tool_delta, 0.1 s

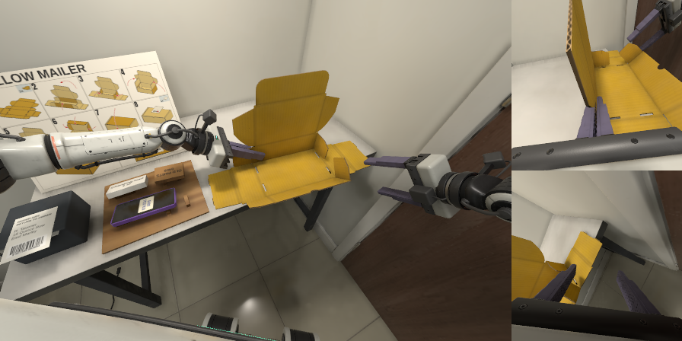R 340 418 345, -24 66 72, 52 71 -48, 90. L 12 423 437, 83 50 26, 31 -2 -95, 2. Base. Head 9 49. Camera 1208, 0 75 66, 100 0 0

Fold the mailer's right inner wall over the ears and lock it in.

R493542526509502522500 L499500500500499501498 B500500500 E499500
